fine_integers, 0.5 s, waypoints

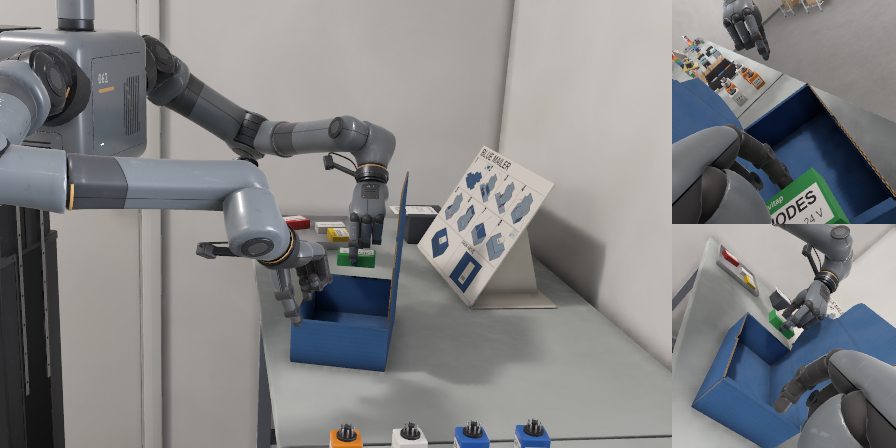R 529 -234 148, 21 22 -95, 17 95 26, 32, tips 16 13 123, 26 79 125, 6 44 75, -13 40 67. L 563 104 131, 0 1 -100, -14 99 1, 29, tips 18 -14 124, 26 -74 125, 6 -45 64, -14 -43 57. Base. Camera 757 -1373 600, -16 95 -27, 98 18 5
52856,-23410,14806,2959,29113,3655,3163,1614,1346,12305,2649,7923,12469,560,4394,7464,-1310,4025,6674,56282,10448,13055,-2159,31299,107,2941,1775,-1359,12355,2600,-7400,12470,560,-4501,6364,-1357,-4301,5662,0,0,0

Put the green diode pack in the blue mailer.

52867,-23415,14797,2960,29116,3670,3192,1623,1321,12305,2623,7948,12470,560,4391,7449,-1312,4025,6685,56453,-3043,11894,-1954,31260,76,1405,1874,-2660,12255,2506,-6179,12202,560,-4503,6355,-1343,-4262,5661,-1,0,1
